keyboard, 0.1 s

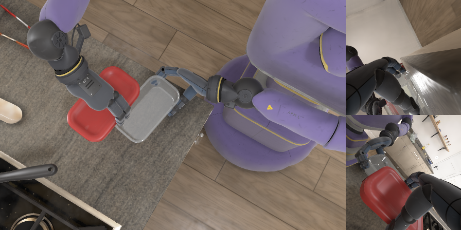R -145 788 194, -9 98 -18, 81 -3 -58, 83, tips 17 -17 101, 26 92 106, 7 92 106. L -16 862 237, -85 32 -42, 45 0 -89, 72, tips 16 8 105, 26 -79 106, 7 -79 106. Camera 1799, 1 98 21, 100 -1 0

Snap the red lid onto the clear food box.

R> d20 s2 e1 x4 thumb -1 0 0 L> x15
